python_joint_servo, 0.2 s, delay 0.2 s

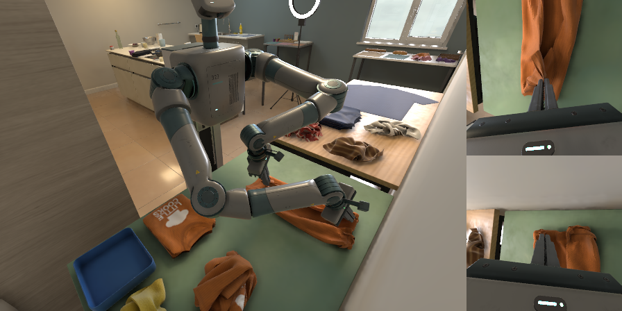R joints 54 20 -63 81 66 -59 53, 715 31 52, 25 57 -78, 0 -81 -59, 2. L joints 84 -5 -105 107 86 -97 130, 402 -58 100, 2 33 -94, 30 -90 -31, 4. Torso joints 718. Base. Camera 782 -616 699, -59 57 -57, 72 70 -4
right.servo_j([0.946, 0.350, -1.102, 1.411, 1.149, -1.023, 0.925])
right.gripper.move(0.002)
left.servo_j([1.464, -0.080, -1.825, 1.865, 1.501, -1.685, 2.274])
left.gripper.move(0.004)
torso.move(0.718)
base.move(0.000, 0.000, 0.000)

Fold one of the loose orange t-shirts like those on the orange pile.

right.servo_j([0.879, 0.369, -1.060, 1.366, 1.235, -0.934, 0.804])
right.gripper.move(0.000)
left.servo_j([1.378, -0.148, -1.891, 1.715, 1.454, -1.673, 2.333])
left.gripper.move(0.000)
